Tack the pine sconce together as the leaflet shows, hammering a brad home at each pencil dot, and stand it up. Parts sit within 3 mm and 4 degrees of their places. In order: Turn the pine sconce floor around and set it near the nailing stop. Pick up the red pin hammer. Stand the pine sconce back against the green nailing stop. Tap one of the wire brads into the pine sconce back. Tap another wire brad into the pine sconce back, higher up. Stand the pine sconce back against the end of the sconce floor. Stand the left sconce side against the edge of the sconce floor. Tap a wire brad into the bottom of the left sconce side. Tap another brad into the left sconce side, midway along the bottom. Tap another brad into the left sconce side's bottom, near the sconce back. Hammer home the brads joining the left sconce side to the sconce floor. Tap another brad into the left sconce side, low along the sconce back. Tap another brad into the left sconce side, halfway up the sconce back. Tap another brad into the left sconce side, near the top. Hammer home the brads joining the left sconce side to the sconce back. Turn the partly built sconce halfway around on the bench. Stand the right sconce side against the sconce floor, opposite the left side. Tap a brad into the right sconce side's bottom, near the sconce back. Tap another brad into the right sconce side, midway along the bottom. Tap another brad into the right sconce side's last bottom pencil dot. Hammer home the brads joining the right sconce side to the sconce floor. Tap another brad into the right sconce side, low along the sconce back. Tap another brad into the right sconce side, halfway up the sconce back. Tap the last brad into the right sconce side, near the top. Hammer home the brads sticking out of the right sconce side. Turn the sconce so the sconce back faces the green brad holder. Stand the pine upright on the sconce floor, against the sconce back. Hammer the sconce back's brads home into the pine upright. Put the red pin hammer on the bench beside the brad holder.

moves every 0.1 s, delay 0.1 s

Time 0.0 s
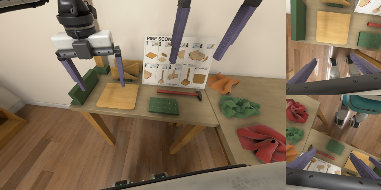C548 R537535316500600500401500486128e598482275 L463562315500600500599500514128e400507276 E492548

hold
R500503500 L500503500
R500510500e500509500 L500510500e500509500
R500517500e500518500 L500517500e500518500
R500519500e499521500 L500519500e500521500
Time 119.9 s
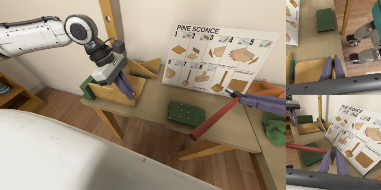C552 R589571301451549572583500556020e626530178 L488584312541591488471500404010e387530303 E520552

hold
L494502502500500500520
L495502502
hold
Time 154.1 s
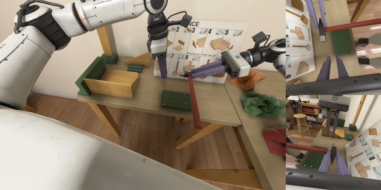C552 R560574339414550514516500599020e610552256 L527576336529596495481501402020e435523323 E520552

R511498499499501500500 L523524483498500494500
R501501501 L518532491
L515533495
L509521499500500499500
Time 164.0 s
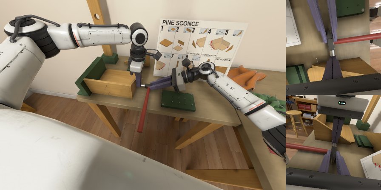C552 R510600343415551515517500599020e594566264 L493602346497600501481501402001e423529322 E520552

hold
L499500500500500500500
hold
hold
hold
L499500500500500500533
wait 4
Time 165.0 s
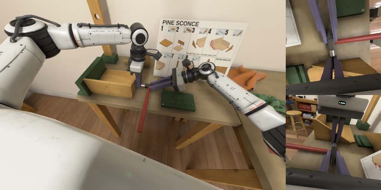C552 R510600343415551515517500599020e594566263 L493602346497600501481501402017e423529322 E520552

hold
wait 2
R494498500
R495499500 L500500500
L504500499
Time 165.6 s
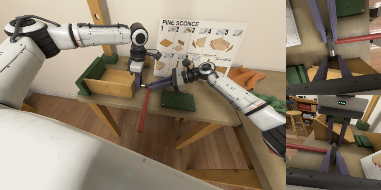C552 R510600343415551515517500599020e594566263 L493602346497600501481501402034e423529322 E520552

L510500498
L513500498
L513500498
L512501498
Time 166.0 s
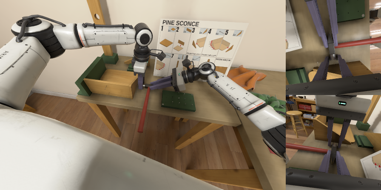C552 R510600343415551514517500599020e594566264 L497602346497600501481501402034e427530323 E520552

L509502498
L504501499
L501500500
L500500500500500500466
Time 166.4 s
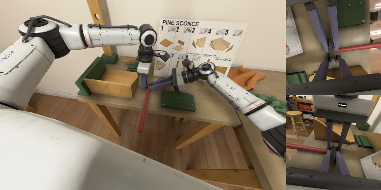C552 R510600343415551514517500599020e594566264 L501603345497600501481501402034e430530323 E520552

hold
hold
hold
hold
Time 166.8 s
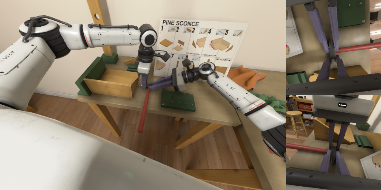C552 R510600343415551515517500599020e594566264 L501603345497600501481501402021e431530323 E520552

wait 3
R493498500 L499500500
R492498500
R490498500 L498500501
R488498500
hold
L498500500
hold
hold
R486497499
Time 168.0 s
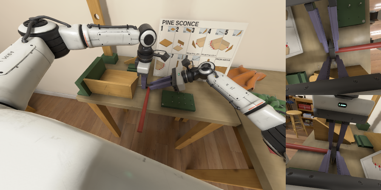C552 R510600344415551515517500599020e594566264 L500603345497600501481501402020e430530323 E520552

R483497499
R479496500 L497500500
R476496500 L496500500
L497500500
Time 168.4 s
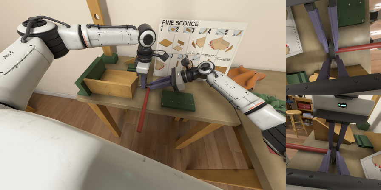C552 R509600344416552515517500598020e594565264 L500603345497600501481501402021e429530323 E520552

R477496499
R477496500 L497500500
hold
hold
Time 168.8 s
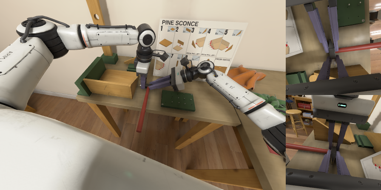C552 R509600344416553515517500598020e593565264 L499603345498600501481501402020e428530323 E520552

R475496500
R474496500
R472496499
R471495499
R470495500
hold
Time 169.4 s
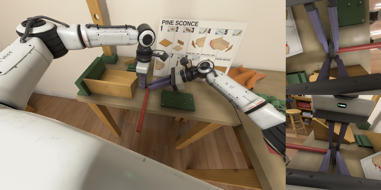C552 R508600344417553515518500598020e593565265 L499603345497600501481501402021e428530323 E520552

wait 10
L497501500
hold
hold
hold
hold
hold
hold
hold
hold
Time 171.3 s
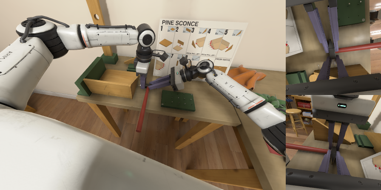C552 R508600344417554515518500598020e593564265 L499603345497600501481501402020e428530323 E520552

hold
hold
hold
R470495499
hold
hold
hold
hold
hold
L497501500
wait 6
R478497499
R486498499
R493499499
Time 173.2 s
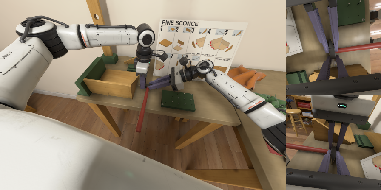C552 R508600344417553515518500598020e593564265 L499603345497600501481501402020e428530323 E520552

R500500498 L497501500499500500515
R504501498 L497501501
R507501499 L497500501
R508501499 L498500501
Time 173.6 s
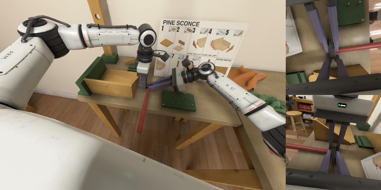C552 R509600343415550515517500598020e595566263 L500603345497600501481500402021e430530323 E520552

hold
R504500499
R500501499
R499501500 L499500501
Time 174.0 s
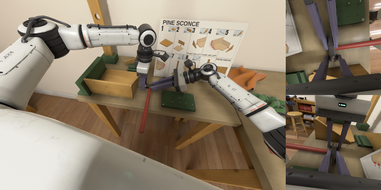C552 R511600343414550514517500599020e595567263 L500603345497600501481500402035e430530323 E520552

hold
L500500500
hold
hold
R505489499 L502484500
